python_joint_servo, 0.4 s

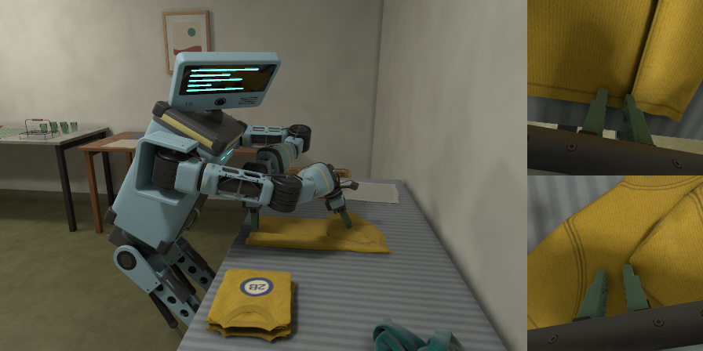R joints 106 -7 -89 65 50 -80 76, 605 97 806, 46 -1 -89, -1 -100 1, 21. L joints 120 14 -108 136 -107 73 -56, 263 18 805, 1 -9 -100, 0 -100 9, 21. Torso joints 365. Base. Camera 497 -1236 1388, -15 95 -29, 99 16 -1
right.servo_j([1.848, -0.114, -1.550, 1.143, 0.865, -1.388, 1.322])
right.gripper.move(0.021)
left.servo_j([2.091, 0.239, -1.886, 2.366, -1.861, 1.281, -0.976])
left.gripper.move(0.021)
torso.move(0.365)
base.move(0.000, 0.000, 0.000)

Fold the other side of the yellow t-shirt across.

right.servo_j([1.860, -0.111, -1.535, 1.153, 0.884, -1.406, 1.306])
right.gripper.move(0.024)
left.servo_j([2.103, 0.247, -1.880, 2.372, -1.839, 1.289, -0.983])
